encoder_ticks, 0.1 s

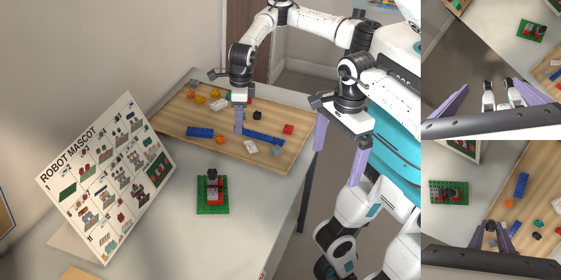R joints 93 69 -96 111 -90 87 71, 413 -341 126, -1 0 -100, -50 -87 1, 30. L joints 109 25 -85 108 111 -97 85, 368 60 277, 0 0 -100, 0 -100 0, 128. Torso joints 353. Base. Camera 977 673 1001, -32 -71 -63, -91 42 0
3104,2836,959,3309,1026,3042,2860,30,3290,2333,1080,3276,3306,947,3014,128,353,0,0,2048

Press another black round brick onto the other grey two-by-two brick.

3097,2723,971,3230,1028,3042,2882,0,3289,2334,1080,3276,3307,948,3013,128,353,0,0,2048
